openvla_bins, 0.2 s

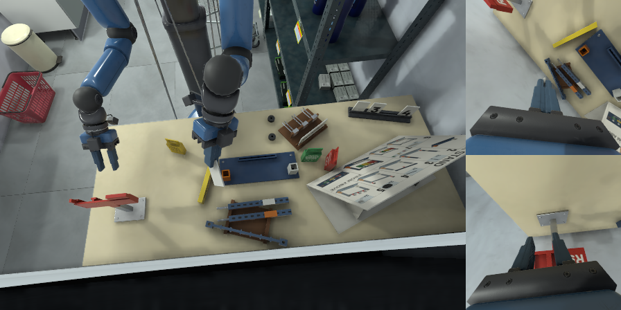R -419 37 784, 4 90 43, 100 -6 3, 36. L -55 13 592, -16 75 65, 75 -33 57, 3. Base. Camera 848, -6 -38 -92

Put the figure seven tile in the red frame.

128 128 128 128 128 128 99 90 136 121 144 91 115 0 128 128 128
